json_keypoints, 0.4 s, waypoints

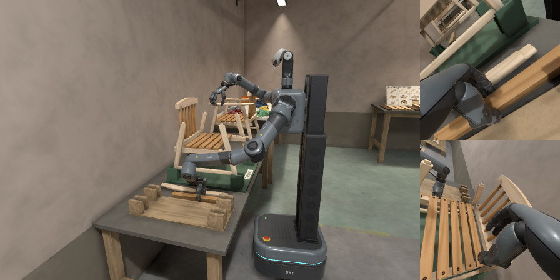R 501 -222 460, 7 9 -99, 70 70 11, 45, tips 16 16 124, 26 78 125, 6 77 124, -15 78 121. L 523 323 13, -1 -1 -100, 12 99 -1, 35, tips 17 -19 123, 26 -70 125, 6 -70 125, -15 -70 121. Base. Camera 192 1555 703, 20 -94 -27, -98 -20 -4
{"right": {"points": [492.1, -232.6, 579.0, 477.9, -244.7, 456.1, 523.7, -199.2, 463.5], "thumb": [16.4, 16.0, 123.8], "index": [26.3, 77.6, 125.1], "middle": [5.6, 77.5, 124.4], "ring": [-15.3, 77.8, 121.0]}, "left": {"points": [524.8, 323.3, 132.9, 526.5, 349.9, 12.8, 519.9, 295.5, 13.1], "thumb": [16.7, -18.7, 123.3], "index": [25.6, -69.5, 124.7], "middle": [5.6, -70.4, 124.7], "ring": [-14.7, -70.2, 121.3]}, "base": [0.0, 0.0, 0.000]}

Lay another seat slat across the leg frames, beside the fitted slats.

{"right": {"points": [492.1, -232.6, 579.0, 477.9, -244.7, 456.0, 523.8, -199.0, 463.5], "thumb": [16.4, 15.2, 123.0], "index": [26.6, 77.2, 125.1], "middle": [5.6, 77.5, 124.3], "ring": [-15.7, 77.6, 121.0]}, "left": {"points": [524.9, 323.5, 149.8, 525.5, 340.9, 29.7, 521.1, 304.8, 29.9], "thumb": [17.9, -38.7, 120.5], "index": [24.6, -61.1, 123.0], "middle": [5.6, -63.3, 122.9], "ring": [-14.6, -67.3, 120.4]}, "base": [-0.1, 0.0, 0.000]}
